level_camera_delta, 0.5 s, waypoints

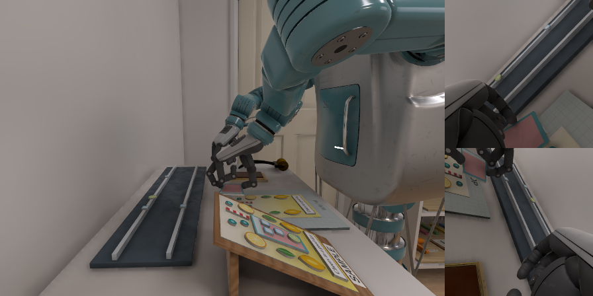R 6 195 759, 0 100 -1, -74 0 -67, 7, tips 18 31 106, 18 63 107, 6 44 74. L 22 196 540, -1 100 0, 100 1 -3, 27, tips 16 -18 107, 17 -75 108, 6 -45 63. Base. Camera 234, 0 17 99, 100 1 0

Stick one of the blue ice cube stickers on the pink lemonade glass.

R421500504501533500499t500500501i500500500m500500501 L535500494500553500485t500493498i501507498m500500500 B500500500
